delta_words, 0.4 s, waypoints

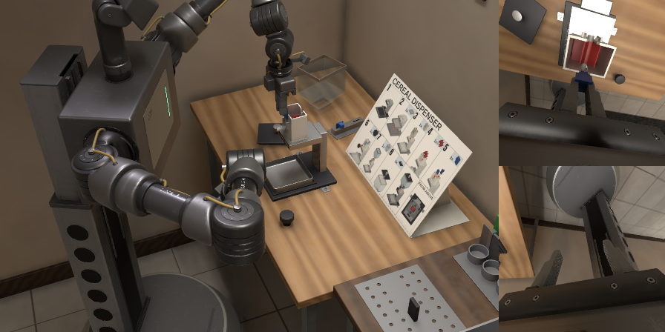R -143 1158 1202, -41 85 34, -64 0 -77, 68. L 39 1073 1550, 0 100 -1, 35 -1 -94, 13. Base. Camera 1342, -3 64 77, 100 5 0

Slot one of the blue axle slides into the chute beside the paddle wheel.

R near 1 L right 1 down 28 tipaway 0 close 13 B500500500
